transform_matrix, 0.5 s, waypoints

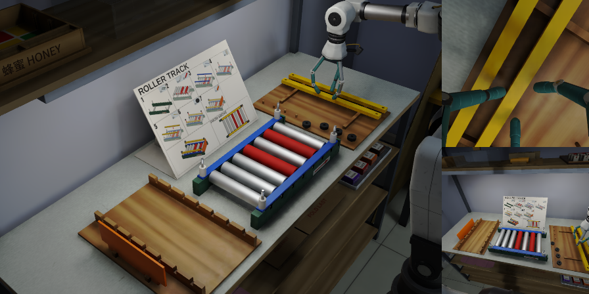R 582 -508 872, 0 0 -100, 0 100 0, 50, tips 0 -22 199, 31 18 200, -31 18 199. Base. Camera -110 938 1815, 51 -61 -61, -77 -64 -1
matrix: -1.000 -0.001 0.001 0.582 -0.001 1.000 0.000 -0.508 -0.001 0.000 -1.000 0.872; gripper: 0.050; thumb: 0.000 -0.022 0.199; index: 0.031 0.018 0.200; middle: -0.031 0.018 0.199
base: 0.000 0.000 0.000

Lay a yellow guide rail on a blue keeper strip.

matrix: -1.000 0.005 -0.002 0.581 0.005 1.000 0.001 -0.507 0.002 0.001 -1.000 0.851; gripper: 0.049; index: 0.030 0.018 0.199; middle: -0.031 0.017 0.199
